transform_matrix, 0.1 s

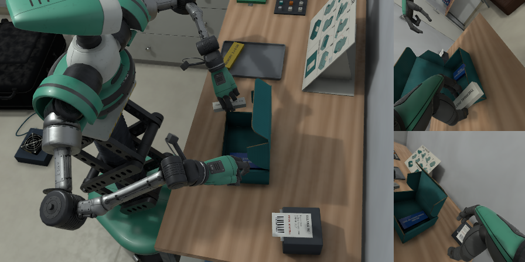R 535 -261 255, 9 24 -97, 81 54 21, 64, tips 15 7 125, 24 86 126, 7 87 126, -10 40 66, -21 39 59. L 436 111 112, 29 12 -95, -39 92 0, 28, tips 15 -24 125, 23 -67 126, 6 -67 125, -10 -43 56, -22 -41 51. Base. Camera 744 -859 1290, -26 56 -79, 95 29 -11
right matrix: -0.573 0.815 0.091 0.535 0.807 0.541 0.237 -0.261 0.144 0.209 -0.967 0.255; gripper: 0.064; thumb: 0.015 0.007 0.125; index: 0.024 0.086 0.126; middle: 0.007 0.087 0.126; ring: -0.010 0.040 0.066; little: -0.021 0.039 0.059
left matrix: -0.873 -0.395 0.286 0.436 -0.377 0.919 0.118 0.111 -0.309 -0.004 -0.951 0.112; gripper: 0.028; thumb: 0.015 -0.024 0.125; index: 0.023 -0.067 0.126; middle: 0.006 -0.067 0.125; ring: -0.010 -0.043 0.056; little: -0.022 -0.041 0.051
base: 0.000 0.000 0.000

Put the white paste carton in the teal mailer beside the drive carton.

right gripper: 0.065; thumb: 0.015 0.007 0.124; ring: -0.010 0.040 0.065
left matrix: -0.883 -0.371 0.289 0.447 -0.354 0.929 0.111 0.098 -0.309 -0.004 -0.951 0.112; gripper: 0.014; thumb: 0.016 -0.036 0.122; index: 0.023 -0.061 0.124; middle: 0.006 -0.061 0.123; little: -0.021 -0.040 0.052
